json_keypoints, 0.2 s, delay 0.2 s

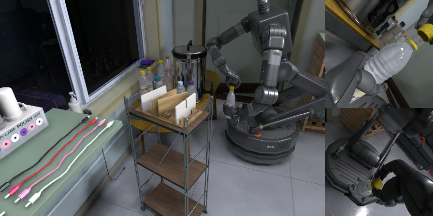R 264 70 568, 0 -1 -100, -100 -1 0, 23, tips 15 28 124, 23 66 125, 6 67 125, -10 43 56, -22 42 51. L 252 36 418, -36 -93 -2, -93 36 -3, 28, tips 17 -19 124, 24 -72 128, 4 -52 117, -13 -56 119, -28 -88 109. Base. Camera 534 1560 1278, 13 -85 -51, -99 -12 -6
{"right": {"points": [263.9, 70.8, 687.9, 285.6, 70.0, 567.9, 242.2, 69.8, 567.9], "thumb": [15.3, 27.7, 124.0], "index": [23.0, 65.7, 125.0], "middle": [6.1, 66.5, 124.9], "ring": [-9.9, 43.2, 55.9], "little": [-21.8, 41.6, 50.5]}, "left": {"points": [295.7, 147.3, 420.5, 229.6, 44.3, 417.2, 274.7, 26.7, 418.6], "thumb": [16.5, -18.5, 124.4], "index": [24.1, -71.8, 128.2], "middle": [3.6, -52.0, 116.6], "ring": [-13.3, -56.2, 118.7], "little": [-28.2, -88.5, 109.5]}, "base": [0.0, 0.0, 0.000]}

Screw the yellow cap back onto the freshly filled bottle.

{"right": {"points": [262.8, 70.0, 676.5, 277.3, 70.1, 556.6, 249.2, 69.9, 556.5], "thumb": [17.4, 45.9, 118.8], "index": [21.9, 55.9, 122.1], "middle": [5.8, 57.6, 121.4], "ring": [-10.0, 43.0, 55.8], "little": [-21.1, 40.8, 51.0]}, "left": {"points": [295.8, 147.2, 421.8, 236.5, 41.6, 418.0, 268.0, 29.3, 419.0], "thumb": [16.8, -25.8, 124.2], "index": [24.0, -69.6, 128.0], "middle": [4.6, -48.9, 114.6], "little": [-26.6, -88.9, 109.5]}}
